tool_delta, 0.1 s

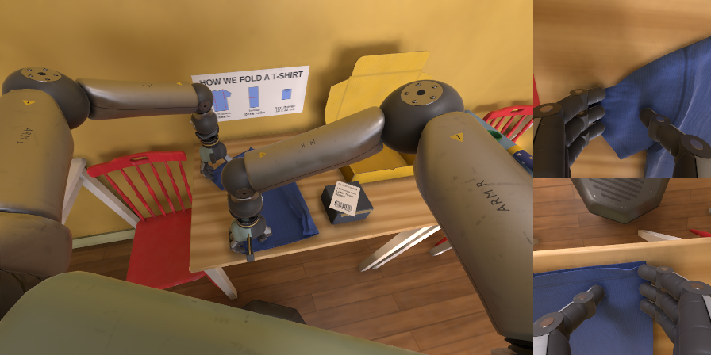R -48 605 232, -1 100 0, -98 -1 -19, 40, tips 0 -30 145, 23 27 146, 0 28 147, -23 28 147. L -184 605 506, 0 100 0, 98 0 18, 40, tips 0 29 145, 23 -28 146, 0 -28 146, -23 -28 146. Base. Head 11 52. Camera 624, 0 79 62, 100 0 0

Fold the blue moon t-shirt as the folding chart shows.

R500500502500500500494t500504500i500497500m500496500r500496500 L500499502500500500495t500496500i500504500m500504500r500504500 B500500500 E499500
